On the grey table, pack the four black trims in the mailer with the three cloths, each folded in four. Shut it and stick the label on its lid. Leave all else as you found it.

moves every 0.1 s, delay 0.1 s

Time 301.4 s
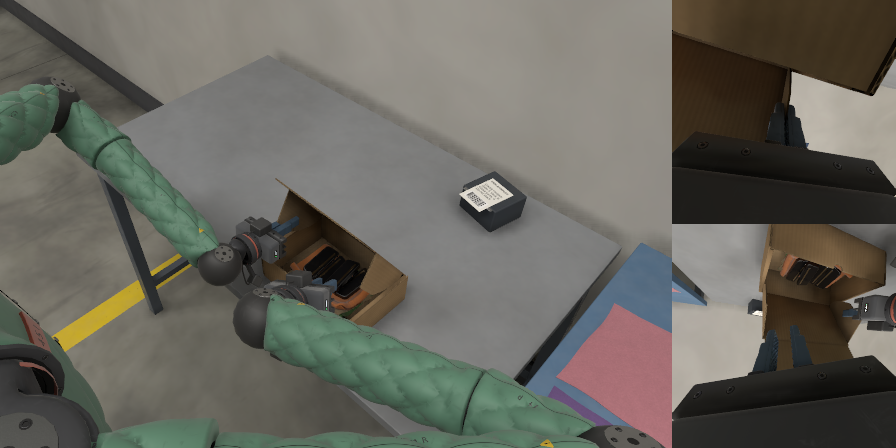C546 R497704412541554573409529529019e567637295 L479729476566515574425505566003e350672505

R500482502494486493500
R500482502494487494500
R500482502494486494500e500466491
R501484503494486494500
R501484503494486493500
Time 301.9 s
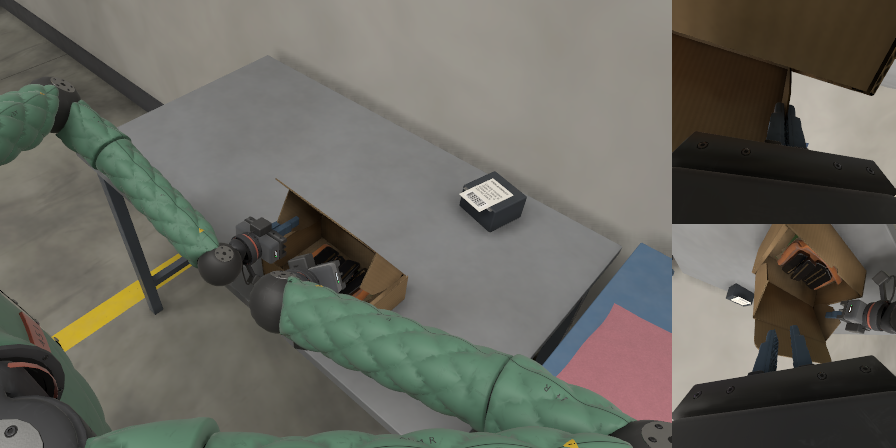C546 R498695413528559576410543500019e567620289 L479729476566515574425505566003e350672505

R501485503494487493500
R502486503494487493500
R503488504494486494500e496467497
R503490504494486494500
R503492505494487493500
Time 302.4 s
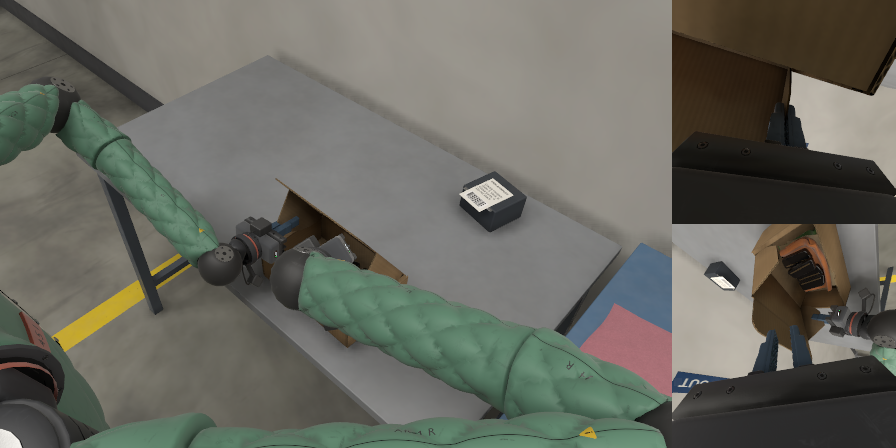C546 R500688416516564575419552472019e565603286 L479729476566515574425505566003e350672505

R505494507494487493500e496480504
R510495512494486494500e497486503
R513496515494486494500e498489506
R512496513495489495500e499493507
R509498510497493496500
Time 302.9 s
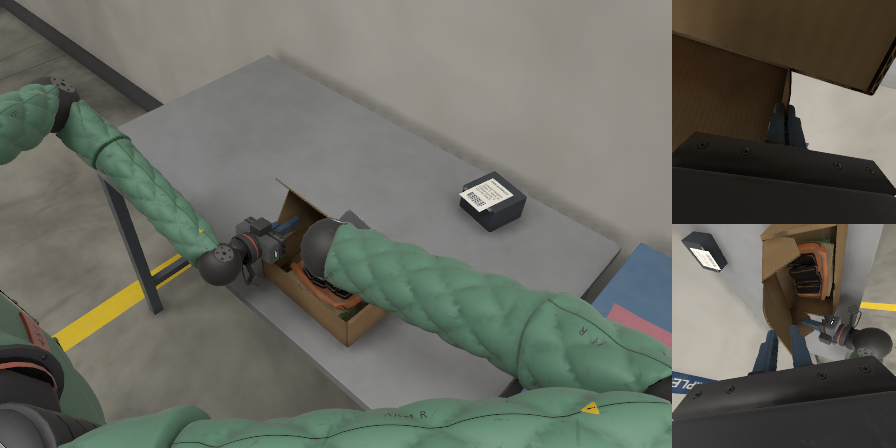C546 R504686421506571571435556449019e564596286 L479729476566516574425505566003e350671505

R505498505499496498500
hold
hold
hold
hold
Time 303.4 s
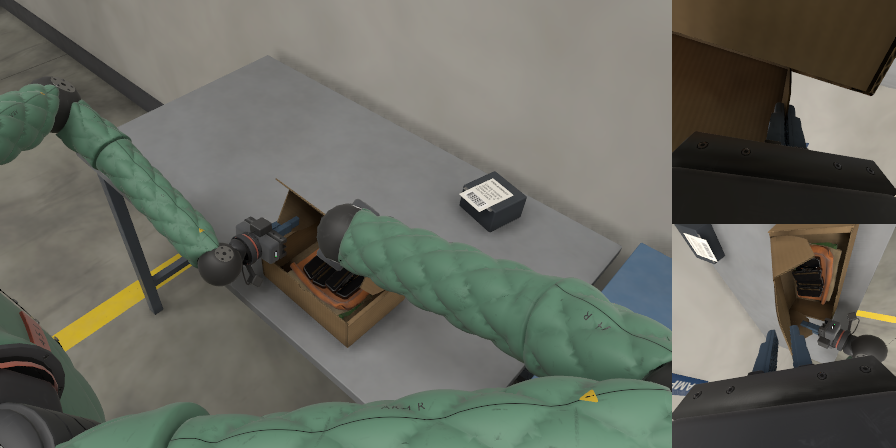C546 R507686424504572569441557443019e563593287 L479729476566515574425505566003e350672505

hold
R498500500
R497500500
hold
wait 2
R500502502
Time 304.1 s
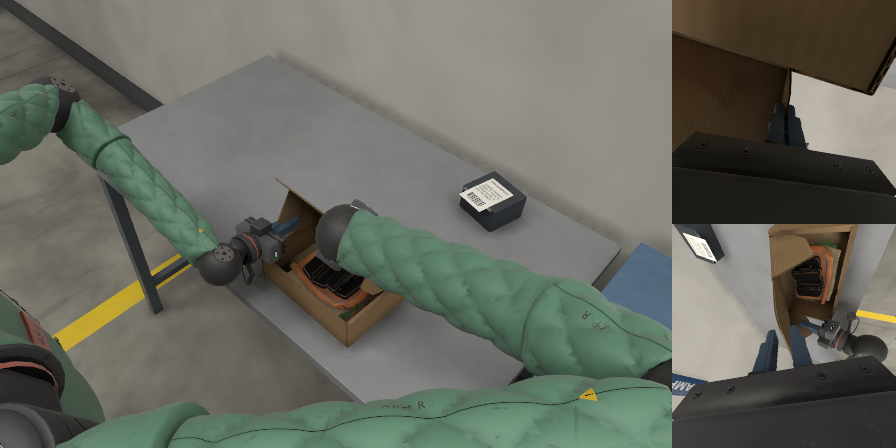C546 R506686424504572569440557443019e564594288 L479729476566515574425505566003e350672505

R501505506499500500500
R501509511
R501511514499500500495
R501513514
R500513513
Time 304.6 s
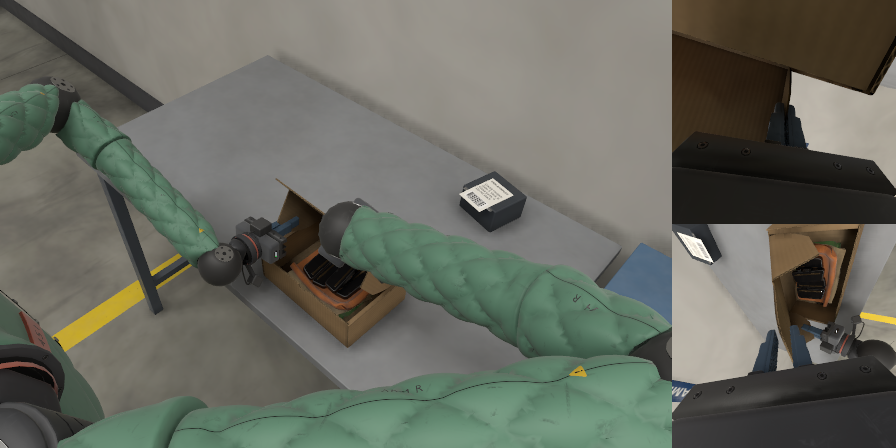C546 R508691430503573568440556442018e564595294 L479729476566516574425505566003e350672505

R499510510
R499507506
R499503503
hold
R499499499500500500503
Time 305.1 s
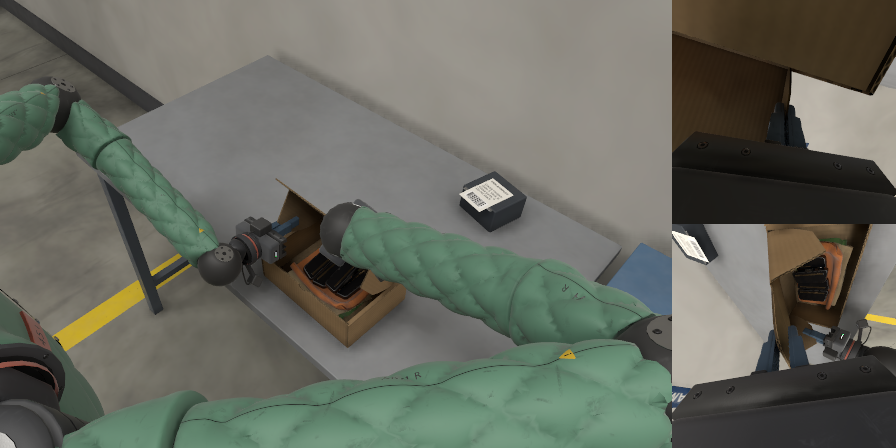C546 R508696434503573568440556442014e565600300 L479729476566515574425505566003e350672505

hold
hold
R499498499500500500495
hold
R499499499
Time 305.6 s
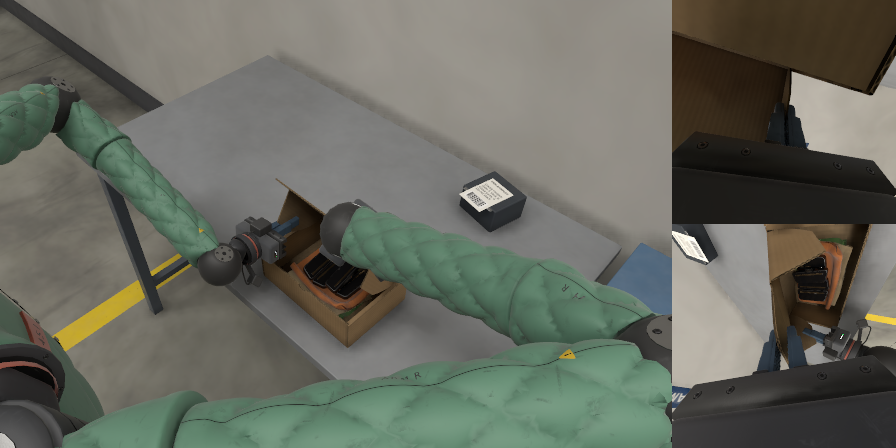C546 R508696434503574568440556442011e565599300 L479729476566515574425505566003e350672505

hold
hold
hold
R499499499500500500497
hold
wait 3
